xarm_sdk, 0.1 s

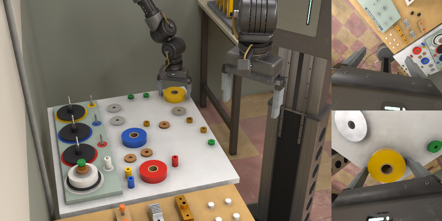R 61 -463 17, 0 0 -100, 35 -94 0, 108. L 603 142 468, 0 0 -100, 0 -100 0, 110. Base. Camera 1431 542 1041, -66 -51 -54, -60 80 -3
right.set_servo_cartesian([61.4, -463.3, 16.5, 180.0, 0.1, 20.8])
right.set_gripper_position(835)
left.set_servo_cartesian([602.7, 141.8, 467.8, -180.0, 0.0, 0.0])
left.set_gripper_position(850)
base.move(0.0, 0.0, 0.0)

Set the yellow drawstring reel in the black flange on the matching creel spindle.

right.set_servo_cartesian([61.7, -463.5, 16.2, 180.0, 0.1, 20.8])
right.set_gripper_position(642)
left.set_servo_cartesian([603.0, 141.8, 467.6, -180.0, 0.0, 0.0])
base.move(-0.1, 0.0, 0.0)
